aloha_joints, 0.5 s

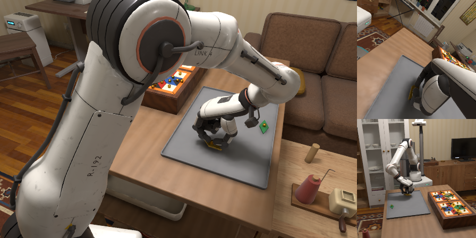R joints 46 26 97 9 90 -153, 483 -270 25, 0 0 -100, 41 91 0, 0, tips 24 52 154, 26 79 157, 9 62 100, -14 58 89, -30 56 81. Torso joints 342. Base. Camera -87 -218 578, 77 8 -63, 13 -99 3
[0.798, 0.455, 1.693, 0.150, 1.567, -2.671, 0.00, 0.024, 0.052, 0.154, 0.026, 0.079, 0.157, 0.009, 0.062, 0.100, -0.014, 0.058, 0.089, -0.030, 0.056, 0.081, 0.342, 0.000, 0.000, 0.000]

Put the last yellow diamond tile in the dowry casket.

[0.684, 0.406, 1.604, 0.186, 1.577, -2.445, 0.00, 0.024, 0.053, 0.154, 0.026, 0.078, 0.156, 0.009, 0.061, 0.100, -0.015, 0.058, 0.090, -0.030, 0.056, 0.081, 0.342, 0.000, 0.000, 0.000]
